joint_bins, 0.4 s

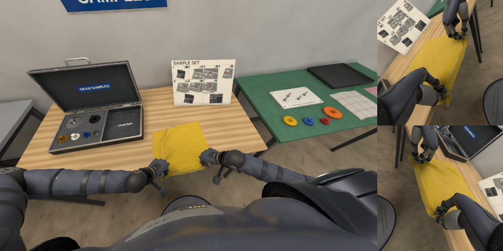R joints -8 48 -39 127 21 -54 15, 314 -155 18, -4 -3 -100, 77 64 -5, 0, tips 15 44 124, 24 56 126, 6 61 125, -10 43 56, -22 42 51. L joints 56 41 -114 125 5 -57 73, 316 67 18, -3 3 -100, -76 65 4, 0, tips 12 -40 125, 24 -47 125, 7 -53 125, -10 -43 56, -22 -41 51. Torso joints 801. Base. Head -13 54. Camera 121 -16 682, 57 -13 -81, -22 -98 0

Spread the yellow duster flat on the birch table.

128 128 128 128 128 128 128 110 127 99 132 129 147 130 128 142 130 128 127 132 128 127 133 128 128 128 128 128 128 128 112 127 156 132 130 104 129 128 107 130 128 130 134 128 129 133 128 128 128 128 128 128
